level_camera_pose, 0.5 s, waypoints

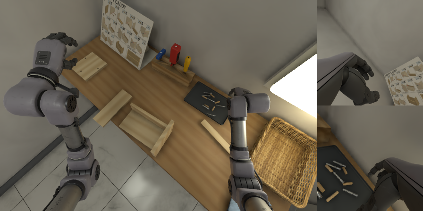R 386 666 322, -1 100 -1, 34 1 94, 52, tips 15 -1 125, 24 89 125, 5 43 75, -11 40 66, -27 38 60. L -293 359 361, -4 67 74, -9 73 -67, 36, tips 15 -21 125, 23 -72 125, 5 -72 125, -13 -73 122, -34 -73 109. Base. Head 0 66. Camera 1528, 0 91 41, 100 0 0
R596667331499600499534501594052t500500500i500500500m500500500r500500500l500500500 L427590340496567574491573433036t500500500i500500500m500500500r500500500l500500500 B500500500 E500500

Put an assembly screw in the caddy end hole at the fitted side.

R597676330500600500545500589024t500520484i498480485r500500501 Li500501500
